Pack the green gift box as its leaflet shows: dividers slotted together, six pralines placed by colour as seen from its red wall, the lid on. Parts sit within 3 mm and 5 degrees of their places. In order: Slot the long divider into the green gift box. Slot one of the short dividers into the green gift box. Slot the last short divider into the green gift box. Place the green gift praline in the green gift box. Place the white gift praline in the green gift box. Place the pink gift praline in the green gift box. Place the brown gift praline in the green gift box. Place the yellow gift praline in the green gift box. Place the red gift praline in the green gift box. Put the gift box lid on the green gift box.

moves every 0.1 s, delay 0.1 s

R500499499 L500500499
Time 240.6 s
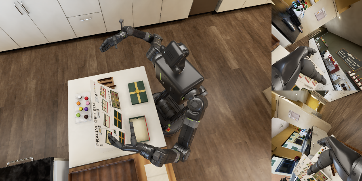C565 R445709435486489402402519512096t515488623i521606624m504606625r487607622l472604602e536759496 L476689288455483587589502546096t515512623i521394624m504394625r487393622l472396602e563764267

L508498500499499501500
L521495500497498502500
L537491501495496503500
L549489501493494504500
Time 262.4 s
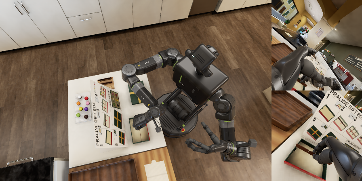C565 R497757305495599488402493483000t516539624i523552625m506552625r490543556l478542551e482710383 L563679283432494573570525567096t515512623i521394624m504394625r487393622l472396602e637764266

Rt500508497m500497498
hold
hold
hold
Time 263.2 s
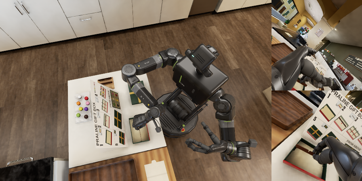C565 R497758305494599489402492481000t515539624i523552625m506552625r490543556l478542551e482710383 L563679283432494573570525567096t515512623i521394624m504394625r487393622l472396602e637764266

R500507500
R500505499
R500503499
R501503499
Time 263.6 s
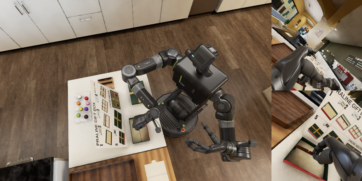C565 R496761305494599489402492481000t515539624i523552625m506552625r490543556l478542551e482712382 L563679283432494573570525567096t515512623i521394624m504394625r487393622l472396602e637764266

R501502500499500500500
R500502501497500500500
R500503502496500500500
R500505503496500499500
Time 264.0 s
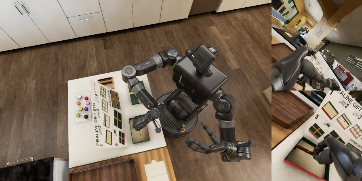C565 R497762305494599487402492481000t515539624i523552625m506552625r490543556l478542551e482713382 L564679283432494573570525567096t515512623i521394624m504394625r487393622l472396602e637764266

R500507503496500499500
R499508503496500499500i500496498
R500509503497500500500
R500510503498500500500
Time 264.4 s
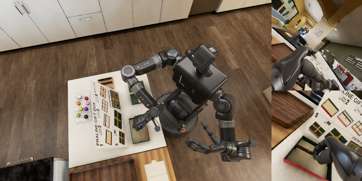C565 R496765305495598482402492481000t515539624i524552625m506552625r490543556l478542551e481715385 L563679283432494573570525567096t515512623i521394624m504394625r487393622l472396602e637764265

R500507502
R500505501
hold
hold
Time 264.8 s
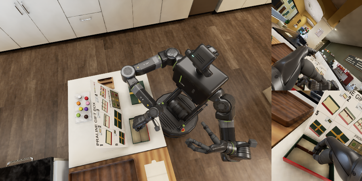C565 R496768305495598481402492481000t515539624i524552625m506552625r490543556l478542551e481717385 L563679283432494573570525567096t515512623i521394624m504394625r487393622l472396602e637764266

hold
Rt500504499i499498499m500498499
Rt500499500i500499500m500499500
Ri500501500m500501500
Rt500498500i500502500m500502500
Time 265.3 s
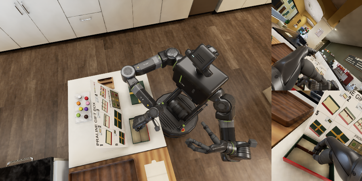C565 R496768305495598481402492481000t515538624i524553625m506553625r490543556l478542551e481717385 L563679283432494573570525567096t515512623i521394624m504394625r487393622l472396602e637764266

Rt500498500i500503500m500503500
Rt500497500i500503500m500503500
R500499502t500494500i500507500m500508500r500499504l501498502
Rt500496500l500499503
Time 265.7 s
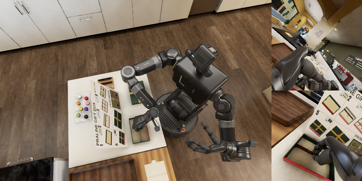C565 R496768305495598481402492481006t515536624i524556625m506556625r490543556l478542551e481718385 L563679283432494573570525567096t515512623i521394624m504394625r487393622l472396602e637764266

Rt500497500r500498507l501498506
Ri500502500l500499504
R500495501r500500503e500494500
R500488501r500500502l500500502
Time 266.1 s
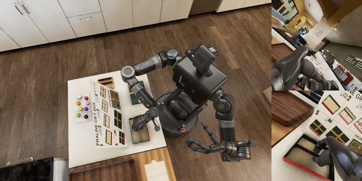C565 R496768305495598481402492481015t515532624i524562625m506562625r490541563l478540557e480718385 L563679283432494573570525567096t515512623i521394624m504394625r487393622l472396602e637764266

R500477502499500500500r500500502
R499467503498499501500
R492458509497497503500l500500501
R483452517496494506500r500499501e492475528
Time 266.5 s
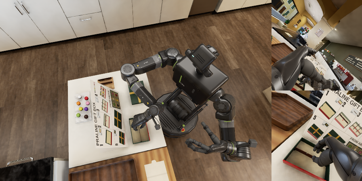C565 R496759306494598480402490481016t515532624i524562625m506562625r490541565l478540558e480713386 L564679283432494573570525567096t515512623i521394624m504394625r487393622l472396602e637764266

R475450524495492508500e489474542
R470451529495491509500e490475550
R468453531496492509500l501499501
R466454532498492510500
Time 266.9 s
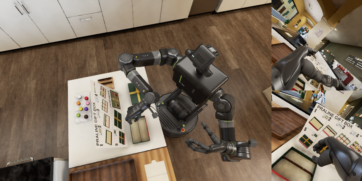C565 R486741314487595473406479472016t515532624i524562625m506562625r490540566l478540559e476704400 L563679283432494573570525567096t515512623i521394624m504394625r487393622l472396602e637764266

R465456533500492510500
R465457534501492509500
R465458535502492508500
R464459535503492507500e508492547
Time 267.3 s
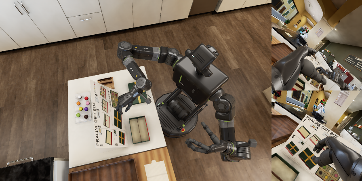C565 R472724326478593471413468462016t515532624i524562625m506562625r490540566l479539560e475700420 L563679283432494573570525567096t515512623i521394624m504394625r487393622l472396602e637764266

R463460536505492506500e508494544
R462460537505492506500e510494539
R463462537505492506500
R462463538505492506500
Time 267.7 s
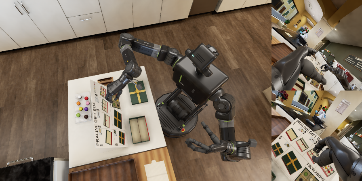C565 R458709339474593474420464451016t515532624i524562625m506562625r490540566l479539560e478697437 L563679283432494573570525567096t515512623i521394624m504394625r487393622l472396602e637764266

R462465539506492505500
R461466540506492505500
R462469541507492504500
R462470543506492505500e508499518
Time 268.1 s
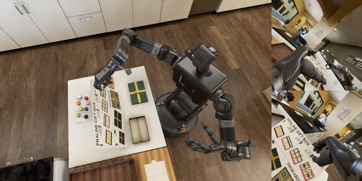C565 R443697354470593478428463441016t515532624i524562625m506562625r490540566l479539560e481698448 L563679283432494573570525567096t515512623i521394624m504394625r487393622l472396602e637764266

R462474545506492504500e507497514
R462479547507492504500e506499512
R464487548508491504500e505503511
R466498550509488505500e505506513
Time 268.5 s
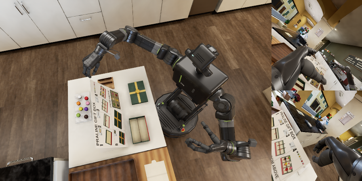C565 R428688371468593483437466430016t515532624i524562625m506562625r490540566l479539560e483697453 L563679283432495573570525567096t515512623i521394624m504394625r487393622l472396602e637764266

R471514549509485505500
R478531545510483504500
R486545537510482504500
R493555528510482503500
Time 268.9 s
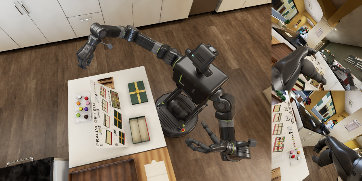C565 R417695389466593487454472416016t515532624i524562625m506562625r490540566l479539560e485701459 L563679283432495573570525567096t515512623i521394624m504394625r487393622l472396602e637764266

R500559519508481500500
R504561513508481497500
R507561509507480495500
R508560506506481493500
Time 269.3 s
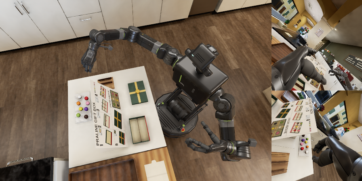C565 R416717396469594489477482405016t515532624i524562625m506562625r490540566l479539560e488709466 L563679283432495573570525567096t515512623i521394624m504394625r487393622l472396602e637764266

R508559504505481491500e499508500
R509557502504481489500
R509554500503481488500
R509553499502482487500
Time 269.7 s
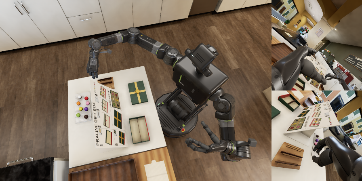C565 R420740397483598489500489401016t515532624i524562625m506562625r490540566l479539560e488713467 L563679283432495573570525567096t515512623i521394624m504394625r487393622l472396602e637764266

R508548498502484488500
R506540498501486490500
R504526498500491493500
R503513499500495496500
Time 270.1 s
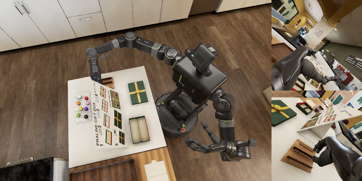C565 R423758397500599489519490402016t515532624i524562625m506562625r490540566l479539560e484717460 L563679283432495573570525567096t515512623i521394624m504394625r487393622l472396602e637764265

R502502500
hold
hold
hold
hold
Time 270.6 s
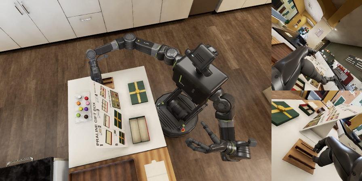C565 R423760397502599490521489403016t515532624i524562625m506562625r490540566l479539560e482719457 L563679283432495573570525567096t515512623i521394624m504394625r487393622l472396602e637764266

hold
R501498499
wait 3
R502507500
R502516499
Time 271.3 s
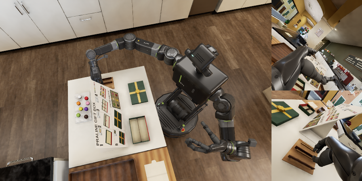C565 R423760397502599490521489403016t515532624i524562625m506562625r490540566l479539560e482719457 L563679283432495573570525567096t515512623i521394624m504394625r487393622l472396602e637764266

R502521499
R501517499
R501510500
hold
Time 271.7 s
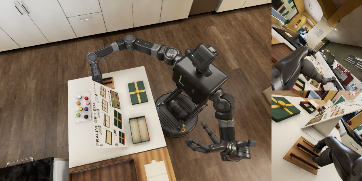C565 R424767396503599490521489403016t515532624i524562625m506562625r490540566l479539560e483721457 L563679283432495573570525567096t515512623i521394624m504394625r487393622l472396602e637764266

hold
hold
Rt500503500i500496500m500495500
hold
Rt500503500m500495500
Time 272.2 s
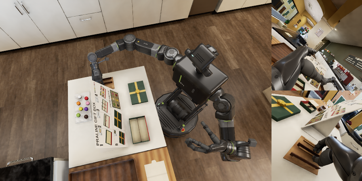C565 R424768396502599490521489403012t515533624i524560625m506560625r490540566l479539560e483721457 L563679283432495573570525567096t515512623i521394624m504394625r487393622l472396602e637764266

Rt500503500i500496500m500495500
Rt500503500i500496500m500495500
Rt500503500i500496500m500495500
Rt500503500i500496500m500496500
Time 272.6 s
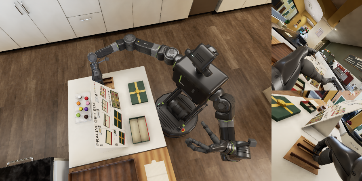C565 R424768396502599490521489403003t515537624i524555625m506554625r490540566l479539560e483721457 L563679283432495573570525567096t515512623i521394624m504394625r487393622l472396602e637764266

Rt500503501i500496501m500499500
Rt499500500i499500500m500499499
Rt500504498i499499498m500497498r500501499l500500499
R501497500t501508496i498497497m499494497r500500497l500500497
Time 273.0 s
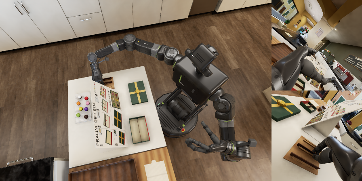C565 R424767396502599490521489403000t515538625i524553626m507553626r490540566l479539560e483721457 L563679283432495573570525567096t515512623i521394624m504394625r487393622l472396602e637764266

R501493500t501509497l501500497e501494501
R501487500t501509497i499497499r500500497
R501483500r500500497l501501497
R502480500m500495498r500500497
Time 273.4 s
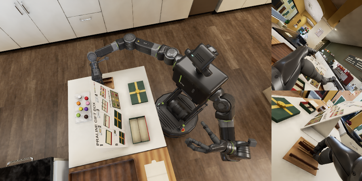C565 R424765396502599490521489403000t515539623i523553625m506551625r490540563l479539557e483719458 L563679283432495573570525567096t515512623i521394624m504394625r487393622l472396602e637764266

R501479500r500500497l500500498
R501482500r500500497l500500498
hold
hold
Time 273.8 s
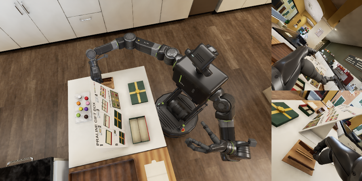C565 R424758396502599490521489403000t515539623i523553625m506551625r491540559l479539553e483718458 L563679283432495573570525567096t515512623i521394624m504394625r487393622l472396602e637764266

Rt500508498r500501498l500501498
hold
R501497500500500501500
R502486502500500506500t500508497r499501499l500501499
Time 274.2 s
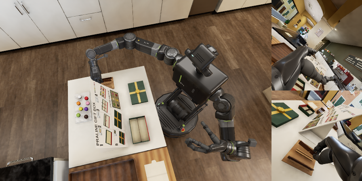C565 R424758396502599490521489403000t515539624i523553625m506551625r491541557l479540551e482718457 L563679283432495573570525567096t515512623i521394624m504394625r487393622l472396602e637764266

R502472505501500511500
R504458509501500516500
R505450511501500519500m499495497r500502499l500501500
R508445511501500520500
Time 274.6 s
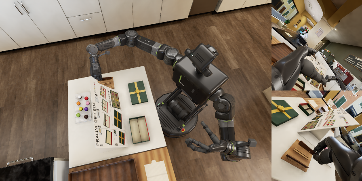C565 R424747399487599491522494403000t515539624i523553625m506551625r490541556l478541551e485715462 L563679283432495573570525567096t515512623i521394624m504394625r487393622l472396602e637764266

R510442508502500520500
R516442501502499518500
R521445493501499515500
R529453482499498512500
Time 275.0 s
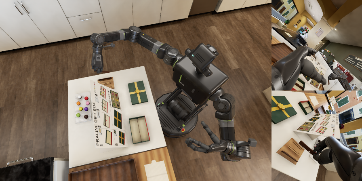C565 R427726401463593492523501403000t515539624i523553625m506551625r490543556l478542551e490712469 L563679284432495573570525567096t515512623i521394624m504394625r487393622l472396602e637764266

R534464471498498509500e502493502
R538478462496498505500e501494499
R539489457495497501500e498496498
R539501454494497498500e495499495
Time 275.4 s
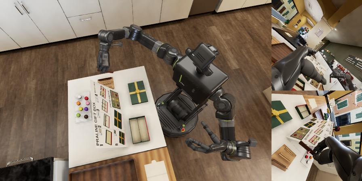C565 R439713390453588488525500403000t515539624i523553625m506551625r490543556l478542551e491710470 L563679283432494573570525567096t515512623i521394624m504394625r487393622l472396602e637764266

R537507453494497497500e494500493
R534512453494498497500e493500492
R533516453494498497500e492499490
R532518452494497497500e491500488
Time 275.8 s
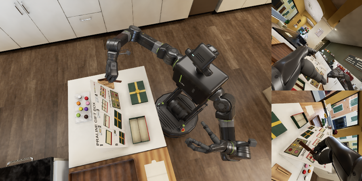C565 R453717372457588481528493404000t515539624i523553625m506551625r490543556l478542551e489710468 L563679283432495573570525567096t515512623i521394624m504394625r487393622l472396602e637764266

R532521453494497496500e490500486
R530522454494497496500
R528524454495498496500
R527525454496498495500t499508497i500497499m500495498
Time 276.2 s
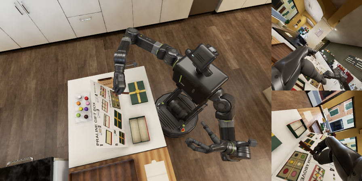C565 R465725354462588473531484406000t515539624i523553625m506551625r490543556l478542551e486710462 L563679283432495573570525567096t515512623i521394624m504394625r487393622l472396602e637764266

R527527454497498494500
R526527454499498492500
R525528454501498492500e483502458
R525530454504498491500e484500453
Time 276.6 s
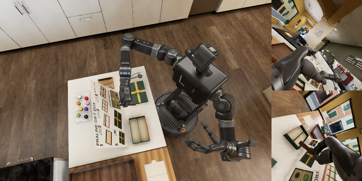C565 R476735336471591470532480407000t515539624i524553625m506551625r490543556l478542551e479711450 L563679283432495573570525567096t515512623i521394624m504394625r487393622l472396602e637764266

R524531455506499491500
R523531455508499491500
R522533457510500492500
R518531464510500494500
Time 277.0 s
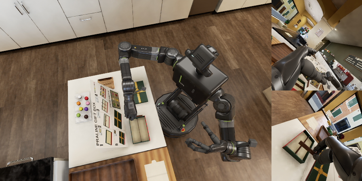C565 R485748319482596478531484406000t515539624i524553625m506551625r490543556l478542551e474712431 L563679283432495573570525567096t515512623i521394624m504394625r487393622l472396602e637764265

R513527474508500495500
R507516486
R503506496502500499500
R501500501500500500500
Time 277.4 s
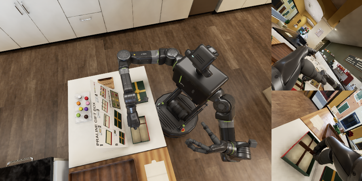C565 R490757310488599488530492405000t515539624i524553625m506551625r490543556l478542551e473714415 L563679283432494573570525567096t515512623i521394624m504394625r487393622l472396602e637764265

hold
hold
R499501502
R499504502501501500500
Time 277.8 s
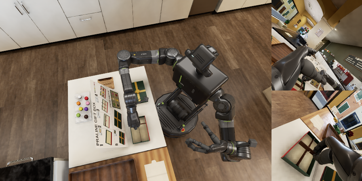C565 R490757310488599488530492405000t515539624i524553625m506551625r490543556l478542551e473714415 L563679283432494573570525567096t515512623i521394624m504394625r487393622l472396602e637764265

R499507503
R500508502
R501507502
R502504501
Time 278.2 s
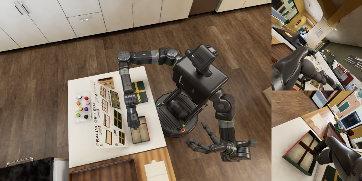C565 R490760310488599489529493405000t515539624i524553625m506551625r490543556l478542551e473715415 L563679283432494573570525567096t515512623i521394624m504394625r487393622l472396602e637764265

R503502501e500498500
R503502501
R502502501500500499500
R500503501500500497500
